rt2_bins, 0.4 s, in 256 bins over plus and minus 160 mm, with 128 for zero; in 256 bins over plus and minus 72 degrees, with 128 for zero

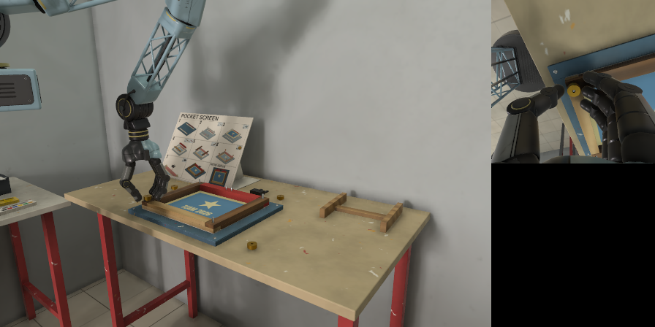R 429 151 68, 3 0 -100, 100 3 3, 32, tips 0 -28 176, 30 26 178, 0 26 178, -30 26 178. Camera 168 -948 433, 48 84 -25, 86 -50 -2

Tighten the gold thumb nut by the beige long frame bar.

0 129 127 128 128 128 203 202 128 128 128 128 128 128 128 128 128 128 128 128
